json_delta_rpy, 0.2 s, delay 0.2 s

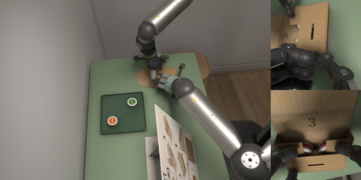R 583 -170 30, -27 3 -96, -26 -97 4, 55, tips 0 -36 132, 23 103 129, 0 36 136, -23 103 129. L 535 -102 44, 10 -63 -77, -92 24 -32, 0, tips 0 -1 144, 23 -11 108, 0 -11 108, -23 -11 108. Camera 642 550 955, 5 -57 -82, -100 0 -6

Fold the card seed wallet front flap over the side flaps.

{"right": {"position": {"x": 12.5, "y": -4.8, "z": 7.9}, "grip": 0.46, "middle": {"middle_x": 0.0, "middle_y": -1.8, "middle_z": -1.4}}, "left": {"position": {"x": -0.1, "y": 0.5, "z": -1.1}}}
